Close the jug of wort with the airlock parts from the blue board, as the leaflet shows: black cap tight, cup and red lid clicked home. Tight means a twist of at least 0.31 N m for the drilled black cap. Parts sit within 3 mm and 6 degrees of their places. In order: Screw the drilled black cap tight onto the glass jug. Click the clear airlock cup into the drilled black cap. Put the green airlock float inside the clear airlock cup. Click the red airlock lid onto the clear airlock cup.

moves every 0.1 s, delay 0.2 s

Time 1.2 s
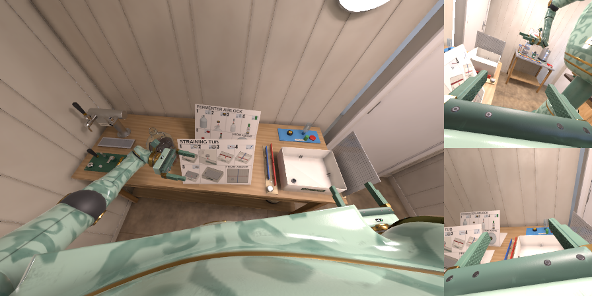C556 R610625296493507599599492507110e636553250 L467639322598508481482484403110e415597270 E492555

hold
R499499501
R495497504502498498500
R489493509506495496500
R482488515509491493500
R475482520513488490500
R467476523518486487500
R461472524523484484500
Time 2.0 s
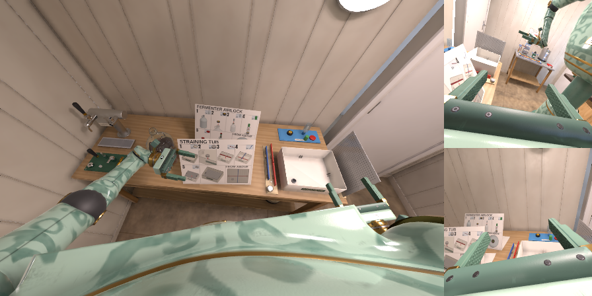C556 R605622299486500599598485514110e636553250 L467639322598508481482484403110e415597271 E492555

R456466523528483480500e497507511
R451461521534483476500e496507514
R449458517540484474500e496506514
R447458510546485472500e495507515
R448460504553487470500e495505517
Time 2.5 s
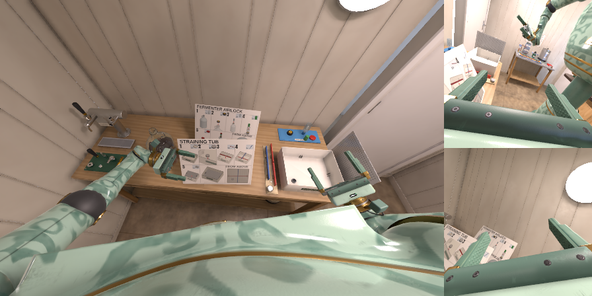C556 R584606312454468583581446523110e634557255 L467639322598508481482484403110e415597270 E492555

R450464500559490470500e494504520
R455471497564492471500e493502523
R460479497570494472500e493500523
R466488500573495475500e492497525
R472495506577496477500e492493526
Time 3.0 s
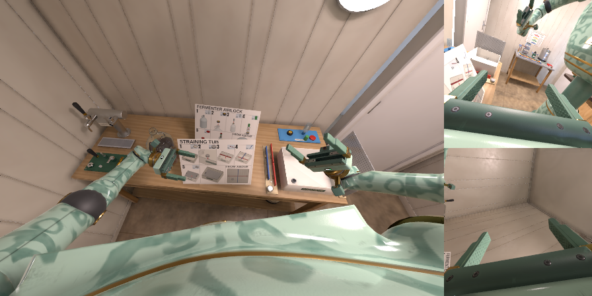C556 R557587314417449522539418459110e631559264 L467639322598508481482484403110e415597270 E492555

R479500516580496479500e492489526
R487502527579494481500e492487524
R494499539579493483500e491484525
R500494549577491484500e492480522
R506487557575490483500e492478521
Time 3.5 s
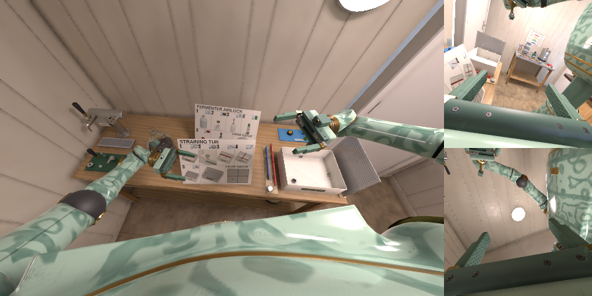C556 R545584319404492472527507404110e627555277 L467639322598508481482484403110e415597270 E492555

R511477562570490482500e493477517
R514467563565490482500e494475514
R516457562561490481500e494475512 L500499499
R518451557556490480500e495476509
R518447550549492480500
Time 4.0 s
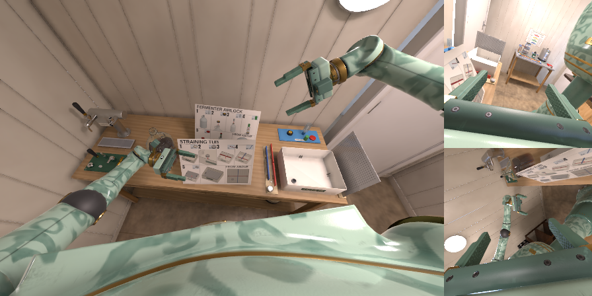C556 R548575351419558495558581499110e623544288 L467639322598508481482484403110e415597270 E492555

R518447542542494482500
R516449534536495484500
R514454526529496485500
R512462518522498488500
R509471512516499491500
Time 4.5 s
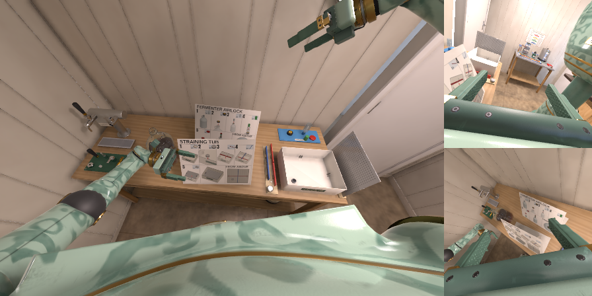C556 R557548377439567541573528563110e620533292 L467639322598508481482484403110e415597270 E492555

R505483507510500495500
R502493502
hold
R500500500500500500500
hold
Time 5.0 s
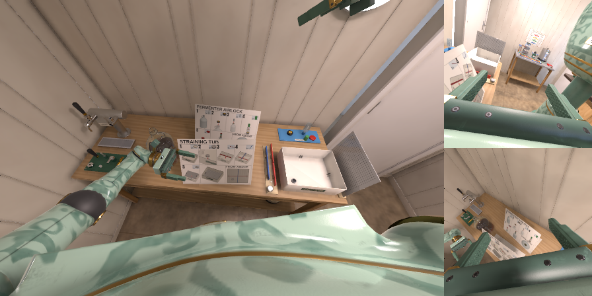C556 R561535383447563557573500568110e620529292 L467639322598508481482484403110e415597270 E492555

hold
L496493503500497501500
L490485509501494503494
L482474515502489506500
L476464520502485507495
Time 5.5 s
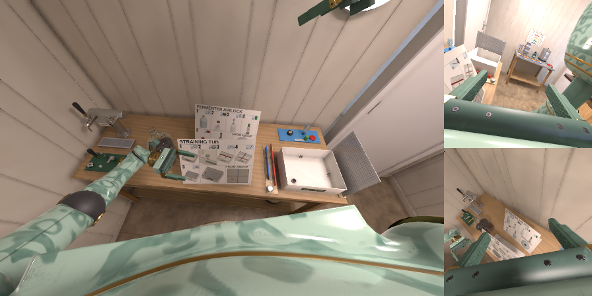C556 R561535383447563557573500568110e619529292 L466638322598508482484484403110e413597269 E492555

L472458522502482508500
L472457523501481509495
L472458524500481508500e481496482
L472458524500482508496e485494489
L471458524500482508500e485492493
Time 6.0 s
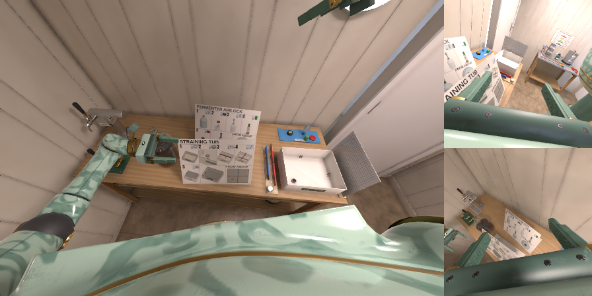C556 R561535383447563557573500568110e620529292 L454619333597522509513487402094e399597255 E492555

L471458524499482508495e484489497
L471458523498482508500e484486501
L471458523498482508496e485484505
L470458523498482508500e485481508
R500500499 L470458522497482508495e486478511
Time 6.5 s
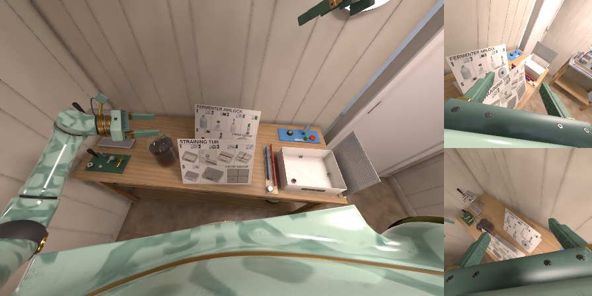C556 R562535383447563557573500568110e620529292 L439597346584537539546490412085e390592253 E492555

L469457522497482508500e486475515
L470458522496482508496e487472517
L470459521495482508500e489470519
L469457521495481508496
L470459520495482507500
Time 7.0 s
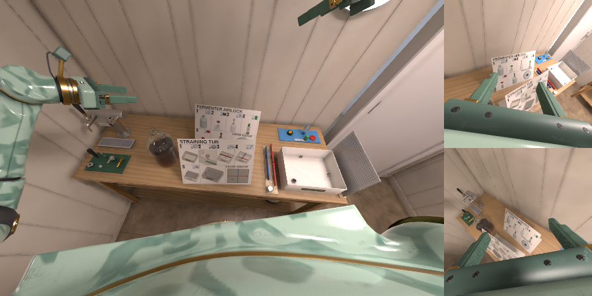C556 R561535383447563557573500568110e620529292 L423574358561551561573494432072e383579259 E492555

L471460519495483506500
L477469515496487505500
L485479509497491503500
L492489504498495502500
L497495501500498501497
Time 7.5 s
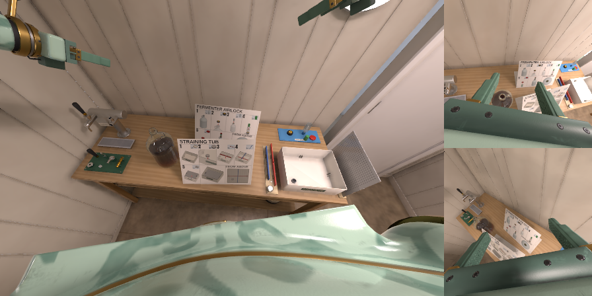C556 R561534383447563557573500568110e619529292 L407554368533563570591499458068e380561270 E492555

L500498500501499500497
L500500500500500500500
hold
L501500499
hold
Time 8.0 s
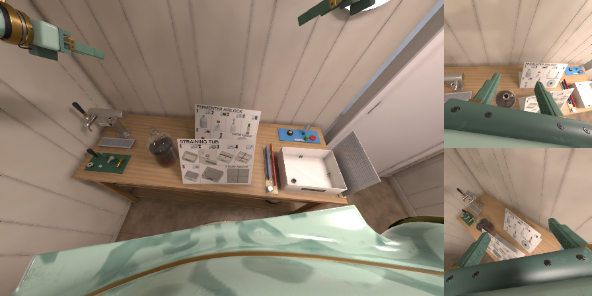C556 R561534383447563557573500568110e620529292 L405551369529564571593500463065e380558272 E492555

hold
hold
hold
B500499499
B502496494
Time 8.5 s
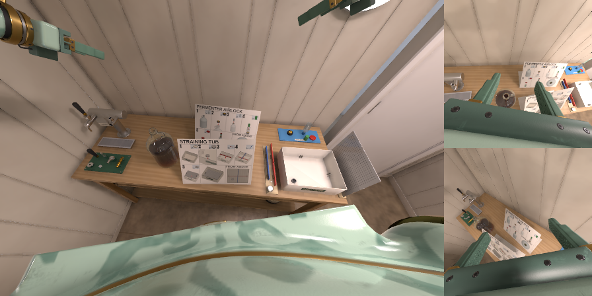C556 R561534383447563557573500568110e619529292 L405551369529564571593500462065e380558272 E492555

B505490485
B508484476
B511478467
B514473459
B516468451
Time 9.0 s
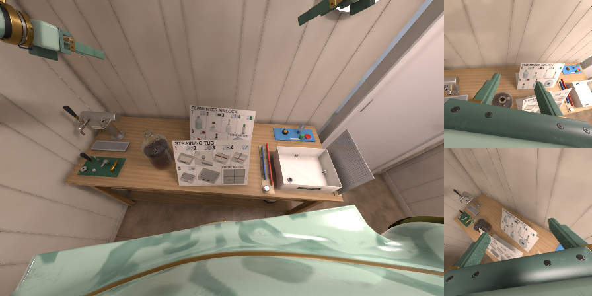C556 R562534383447563557573499568110e621529292 L406551369529564571593500462065e381558272 E492555

B518463444
B519458438
B521455434
B522451428
B523448424
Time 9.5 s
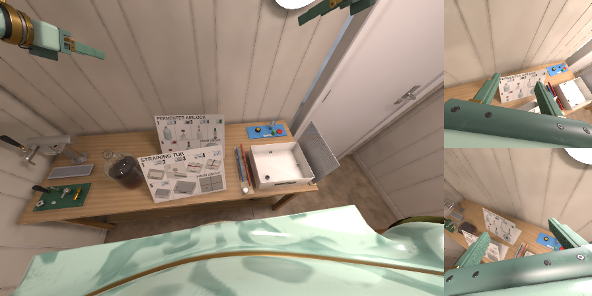C556 R562534383447563557573500568110e620529292 L406551369529564571593500462065e381558272 E492555

B524447422
B524446420
B524447422
B524447423
B523448423
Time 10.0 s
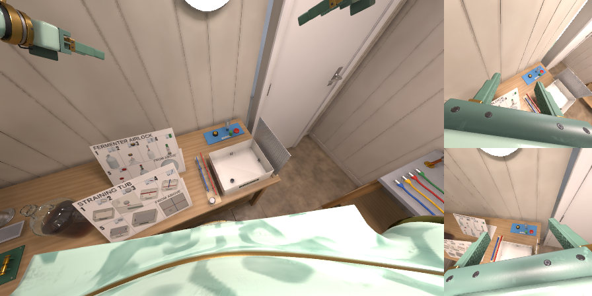C556 R561535383447563557573500568110e620529291 L405551369529564571593500462065e380558271 E492555

B522451427
B522454431
B520456436
B518460442
B517465447
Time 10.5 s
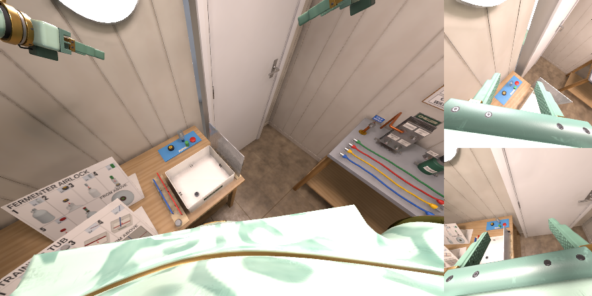C556 R561535383447563557573500568110e619529291 L405551369529565571593500462065e379558271 E492555

B515471455
B512475463
B509481472
B507487480
B504493490
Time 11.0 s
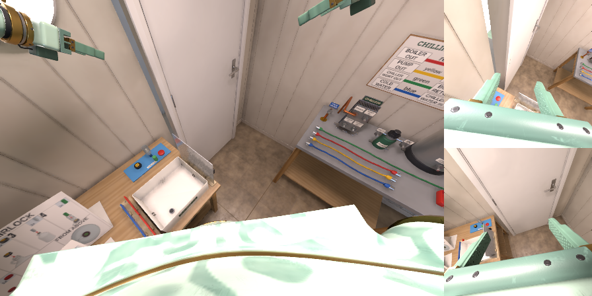C556 R561535383447563557573500568110e619529291 L405551369529565571593500462065e379558271 E492555

hold
hold
hold
hold
hold
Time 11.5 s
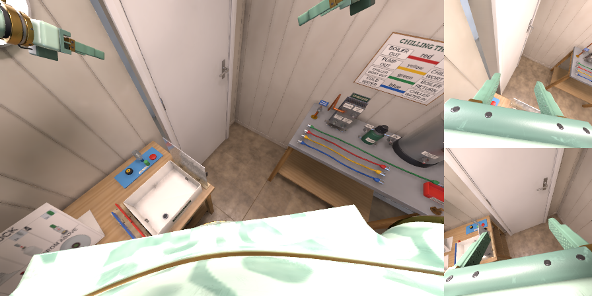C556 R561535383447563557573500568110e620529292 L405551369529564571593500462065e380558272 E492555

hold
R500501499 L500501499
R499504499e500506501 L499504499e498502498
R499508499e499511502 L499508499e496504498
R500511500e499515502 L500511500e496507498
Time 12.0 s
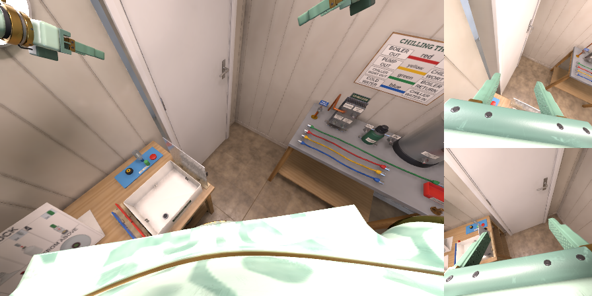C556 R561535383447563557573500568110e619529292 L405551369529564571593500462065e380558272 E492555

R501514500e499517501 L500514500e497510498
R501517500e500519501 L501517500e497513498
R500521499e500522501 L500521499e497517498
R499524499e501524501 L500523499e497519498
R500523500e501523501 L500523500e497519498
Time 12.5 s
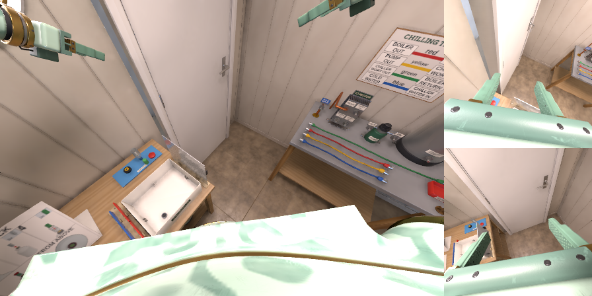C556 R562535383447563557573500568110e619531292 L405551369529564571593500462065e378556270 E492555

R500521500e500523501 L500521500e497518499
R500522500e500524501 L500522499e497520499
R500523499e500524501 L500523499e498521499
R500520499e501522501 L500521500e498519500
R500519500e500521501 L500519500e498518500
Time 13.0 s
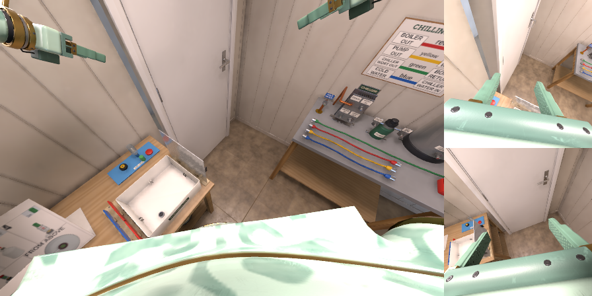C556 R561536382447563557573500568110e620532292 L406552368529564571593500462065e376555268 E492555

R500519500e500521502 L500519499e498519501
R500522500e501523501 L500521499e498520500
R500522499e501522501 L500521500e498519500
R500520499e501521501 L500520500e498519500
R501518500e500521502 L500519500e498519501
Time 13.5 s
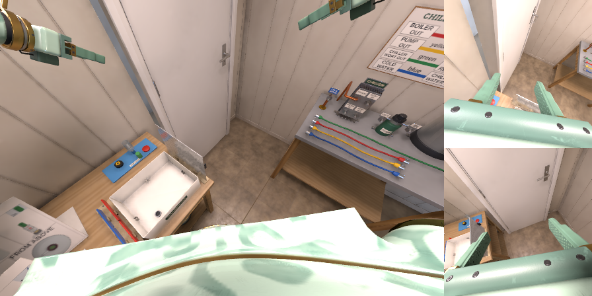C556 R562537381447563557573500568110e620533291 L406553367529564571593500462065e376554267 E492555

R500519500e500522502 L500519499e498519501
R500520500e501521502 L500519499e498519501
R500519499e501521502 L500519500e498519501
R500519499e501522502 L500521500e498519501
R500518500e500520502 L500519500e498518501
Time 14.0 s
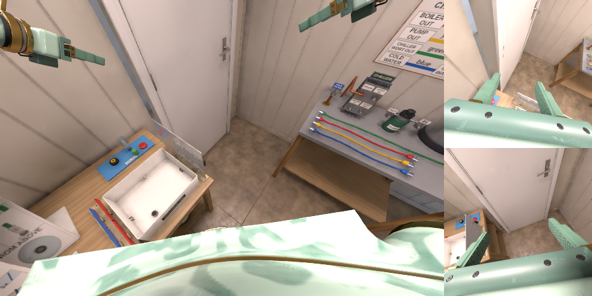C556 R562537379447563557573500568110e621534290 L406553365529564571593500462065e375554265 E492555

R500519500e501519502 L500518499e498517501
R500518499e501519502 L500517499499500500500e498517501
R500518499e501519502 L500518499e497517501
R500520500e501521502 L500521500e497520501
R500521500499500500500e501523503 L500522500e497522501
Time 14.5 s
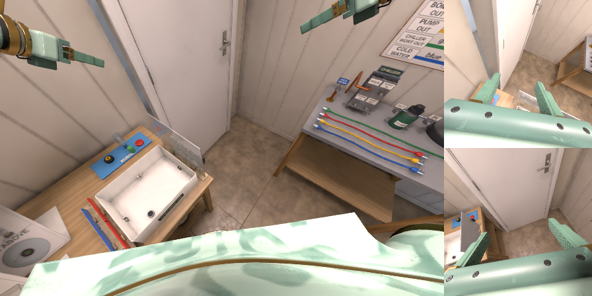C556 R562537377447563557573500568110e622536288 L406553363529564571593500462065e374555263 E492555

R500522500e501524503 L500521500e497522501
R500521500e501524503 L500521500e497521501
R500521499e502523502 L500521500e497521500
R500520499e502522502 L500520499e497520500
R500519500e502521502 L500519499e497519501
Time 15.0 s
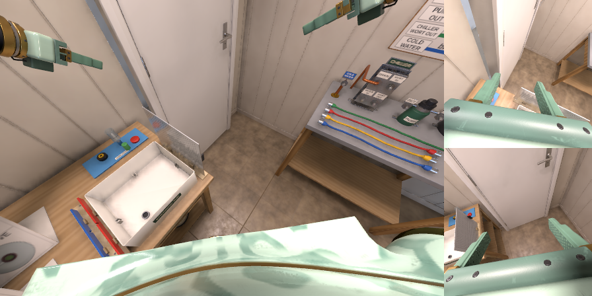C556 R563537374447563557573500568110e623535286 L407553360529565570593500462065e373553260 E492555

R500520500e502521502 L500519500e497520501
R500519500e502522502 L500519500e497520501
R500519499e502522502 L500519499e496519501
R500521499e502523502 L500521499e496521501
R500522500e502524503 L500522500e496522501
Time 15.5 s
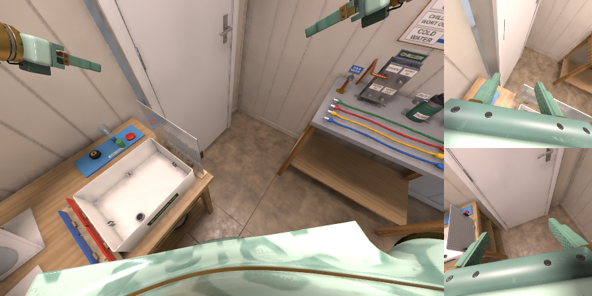C556 R563537370447563557573501568110e624536284 L407553356529565570593500462065e372553257 E492555

R500521500e502525503 L500521500e496522501
R500520499e502524503 L500521499e496521501
R500521499e502524502 L501520499e496521501
R500521499e502523502 L501520499e496521501
R500521499e502523503 L500520500e496521501
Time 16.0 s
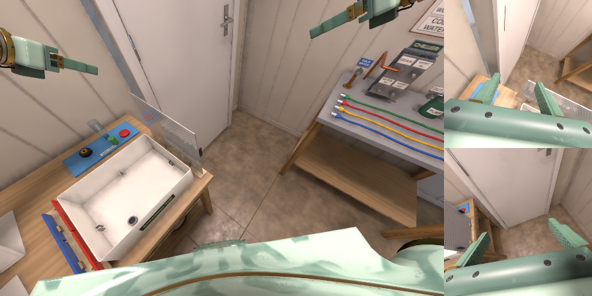C556 R564536366447563557573500568110e626538280 L408552352529565570593500463065e370553253 E492555

R500518499e502523503 L500519499e496520501
R500515499e501522504 L500515499e496518502
R500512499501500500500e501520504 L500512499e496516502
R500509499e501515503 L500509499e497512501
R500505499e500509502 L500506499e498507500
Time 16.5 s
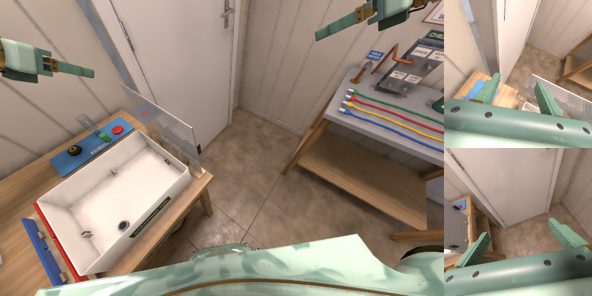C556 R565535360447563557574500568110e628537276 L409551346529565570593499463065e369551248 E492555

R500502498e499504502 L500501498501500500500
hold
hold
hold
hold
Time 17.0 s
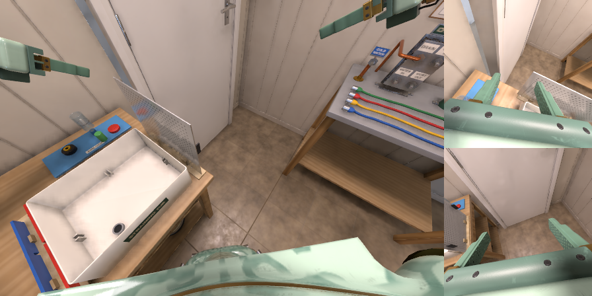C556 R565533358447563557574500568110e628538275 L409549343529564571593500463065e368550247 E492555

hold
E512490
E538469
E571442
E597421
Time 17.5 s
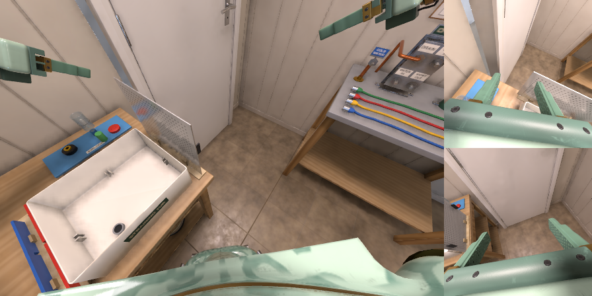C555 R566534357448563558574500567110e629538274 L410550344529564571592500462065e368550247 E492555

E608413
E597422
E567446
hold
hold
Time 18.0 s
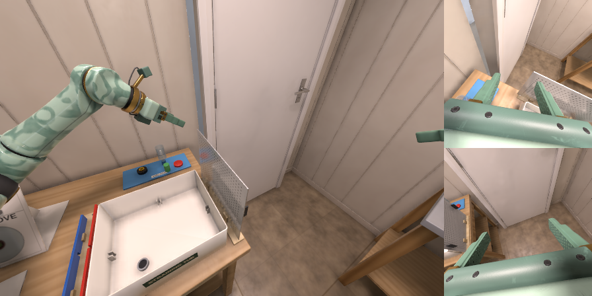C536 R610540317475563574595500532110e635544216 L462556367555564553570500428065e385557295 E516536

hold
hold
hold
hold
hold
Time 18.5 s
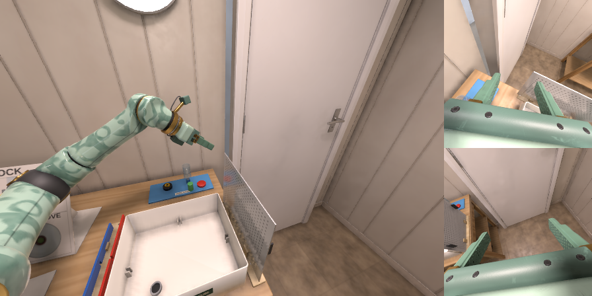C528 R624543296488563577599500515110e631548192 L486560371563564543556500417065e398560313 E526528

Le498495500
Le494488498
L500499499e494483498
L500499499e493483497
Le494483497
